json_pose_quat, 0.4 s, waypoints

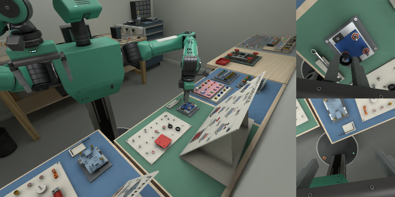R 363 -177 341, 0 0 -100, 0 -100 0, 110. L 412 398 69, 0 0 -100, 82 -57 0, 23. Camera 891 -115 556, -71 40 -58, 52 85 -5
{"right": {"position": [0.363, -0.177, 0.341], "rotation": [0.001, 1.000, 0.000, -0.001], "gripper": 0.110}, "left": {"position": [0.412, 0.398, 0.069], "rotation": [0.002, 0.886, 0.464, 0.001], "gripper": 0.023}}

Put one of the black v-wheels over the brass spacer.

{"left": {"position": [0.413, 0.398, 0.050], "rotation": [0.005, 0.887, 0.461, -0.001], "gripper": 0.000}}
